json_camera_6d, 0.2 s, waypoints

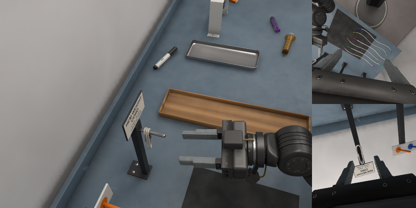R 65 92 579, -96 2 28, -17 77 -62, 52. L 183 167 248, 9 63 77, 0 77 -64, 110. Camera 1563, -9 -63 -77
{"right": {"position": [0.065, 0.092, 0.579], "rotation": [0.227, 0.641, 0.734, -0.170, 0.768, -0.618], "gripper": 0.052}, "left": {"position": [0.183, 0.167, 0.248], "rotation": [0.996, -0.059, -0.065, 0.004, 0.771, -0.637], "gripper": 0.110}}

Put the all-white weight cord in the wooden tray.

{"right": {"position": [0.064, 0.091, 0.580], "rotation": [0.222, 0.636, 0.739, -0.169, 0.771, -0.614], "gripper": 0.049}, "left": {"position": [0.184, 0.166, 0.249], "rotation": [0.996, -0.059, -0.065, 0.004, 0.771, -0.637], "gripper": 0.110}}
